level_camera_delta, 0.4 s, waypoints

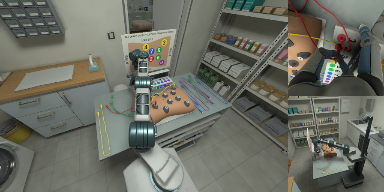R -25 579 717, 14 99 -2, 15 -1 99, 0, tips 0 -4 155, 98 0 156, 0 8 157, -97 0 156. Base. Camera 1570, 0 71 70, 100 0 0

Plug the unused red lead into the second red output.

R500500500t500523483i503500499m500462467r497500499
